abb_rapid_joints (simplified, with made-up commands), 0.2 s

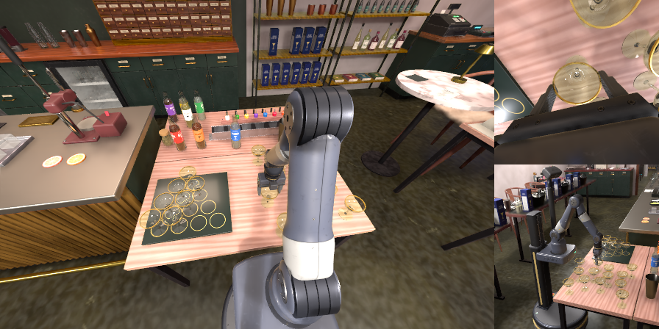R joints 2 39 104 0 37 -3, 442 -13 100, 0 0 -100, 1 -100 0, 83. Torso joints 545. Base. Head -7 48. Camera 19 144 777, 66 -8 -74, -12 -99 0
MoveAbsJ [2.1,38.9,104.3,0.2,36.9,-2.9], v10, fine, tool0;
g_MoveTo 83.2;
Set_torso [545.0];
Set_base [0.0,0.0,0.0];
Set_head [-7.0,48.0];

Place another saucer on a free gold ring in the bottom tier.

MoveAbsJ [2.1,38.9,104.3,0.2,37.0,-2.9], v10, fine, tool0;
g_MoveTo 81.7;
Set_base [0.0,0.1,0.0];
